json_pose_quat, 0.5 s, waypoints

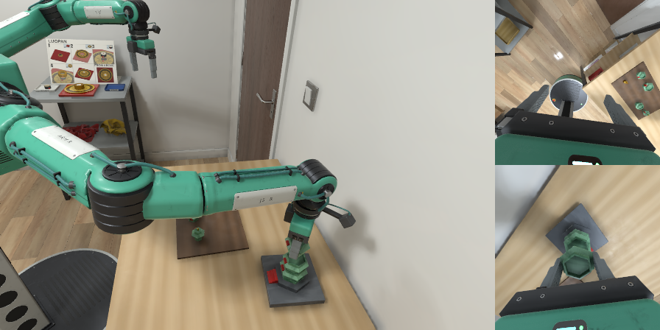R 405 -859 152, -1 0 -100, -96 -26 1, 57. L 578 -28 367, 0 0 -100, 0 -100 0, 110. Base. Camera -62 -1004 706, 68 47 -57, 61 -79 7
{"right": {"position": [0.405, -0.859, 0.152], "rotation": [0.001, 0.795, -0.607, -0.003], "gripper": 0.057}, "left": {"position": [0.578, -0.028, 0.367], "rotation": [0.001, -1.000, 0.000, 0.001], "gripper": 0.110}, "base": [0.000, 0.000, 0.000]}

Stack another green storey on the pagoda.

{"right": {"position": [0.406, -0.870, 0.140], "rotation": [0.002, 0.790, -0.614, -0.002], "gripper": 0.047}, "left": {"position": [0.577, -0.028, 0.367], "rotation": [0.000, -1.000, 0.000, 0.001]}}
